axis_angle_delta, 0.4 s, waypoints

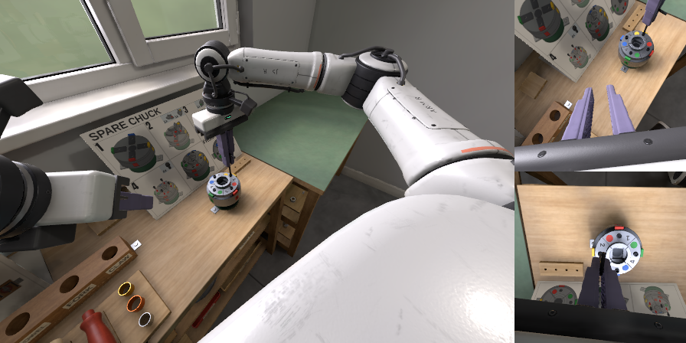R 507 -191 159, 2 0 -100, -20 98 0, 5. L 407 35 242, 47 -27 -84, -50 -87 0, 23. Base. Camera 137 -46 504, 58 -40 -71, -56 -83 0

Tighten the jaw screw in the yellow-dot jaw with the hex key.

right position: 0.0 0.0 -0.6; rotation: 0.01 0.00 -1.00 31.1; gripper: 0.0
left position: -0.1 0.0 0.0
base: 0.0 0.0 0.0
